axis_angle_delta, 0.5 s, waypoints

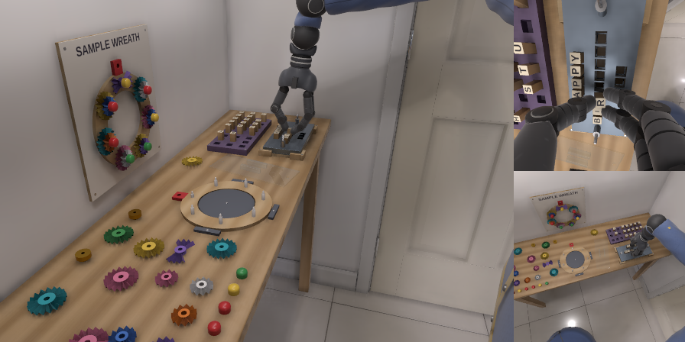R 776 -457 62, 7 11 -99, -96 -27 -9, 8, tips 0 -16 176, 15 15 178, -15 14 178. Base. Camera 218 540 478, 51 -74 -45, -83 -56 0

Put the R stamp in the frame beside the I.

position: 0.4 0.8 -0.1; rotation: -0.93 0.37 0.01 9.7; gripper: 0.7; middle: 0.0 0.0 0.0
base: 0.0 0.0 -0.1
